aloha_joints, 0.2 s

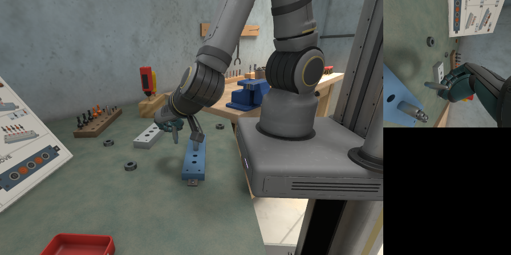R joints -27 12 10 138 107 -63 -94, 363 29 960, -10 -70 -71, 99 -15 1, 10, tips 13 27 104, 20 50 105, 5 50 105. Torso joints 580. Base. Camera 262 509 1167, 10 -91 -39, -100 -9 -4
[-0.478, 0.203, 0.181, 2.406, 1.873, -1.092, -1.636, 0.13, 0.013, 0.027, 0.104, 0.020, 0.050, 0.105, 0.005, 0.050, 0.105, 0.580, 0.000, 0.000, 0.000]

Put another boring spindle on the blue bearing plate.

[-0.554, 0.206, 0.258, 2.435, 2.045, -1.200, -1.546, 0.00, 0.013, 0.033, 0.102, 0.020, 0.047, 0.104, 0.005, 0.047, 0.104, 0.580, 0.000, 0.000, 0.000]
